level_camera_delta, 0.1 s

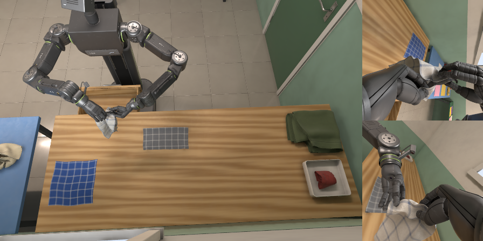R -395 1073 469, 15 98 -10, 83 -18 -53, 0, tips 13 37 103, 18 48 105, 3 46 104, -11 45 102, -24 46 92. L -368 1098 512, -97 -19 11, 22 -72 66, 0, tips 13 -39 102, 18 -46 105, 3 -46 104, -11 -43 103, -23 -44 92. Base. Camera 2217, 0 92 38, 100 0 0

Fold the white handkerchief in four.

R499499500500500500510t499490502i500503500m500505501r500507500l500506500 L500499499t501493497i499506498m500501500r500500500l500500500 B500500500
